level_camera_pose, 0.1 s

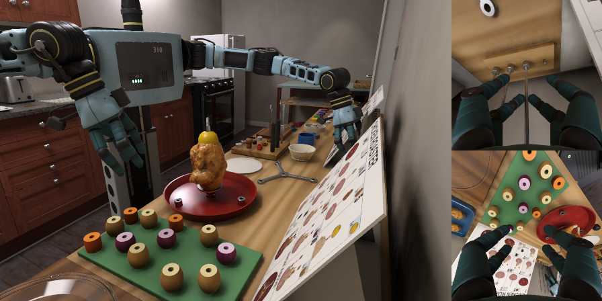R -187 183 474, 37 93 7, -20 1 98, 52, tips 18 -34 131, 19 34 131, -19 34 131, -19 -34 131. L 393 279 766, 28 91 -29, 72 0 70, 56, tips 18 38 131, 19 -34 132, -19 -10 130, -19 10 130. Base. Camera 1197, -1 34 94, 100 2 0
R453546368537593507480501598052t500500500i500500500m500500500r500500500 L598570441528591471572500570056t500500500i500500500m500500500r500500500 B500500500

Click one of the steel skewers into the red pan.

Rt500499500 L598570441528591471572500570060i500496499m500506498r500494498
